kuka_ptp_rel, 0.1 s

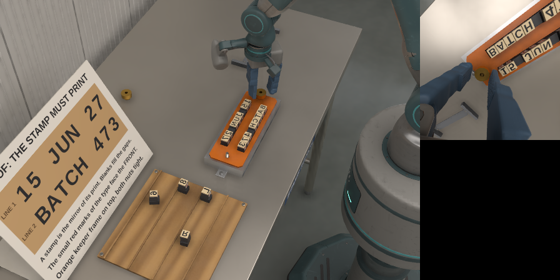R joints 26 25 123 0 32 45, 430 -191 62, 0 0 -100, 94 33 0, 36. Torso joints 180. Base. Camera 446 913 1129, 6 -65 -76, -100 -10 0

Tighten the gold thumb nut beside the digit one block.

PTP_REL {A1 -0.24, A2 -0.23, A3 0.47, A4 -0.15, A5 -0.18, A6 -11.37}
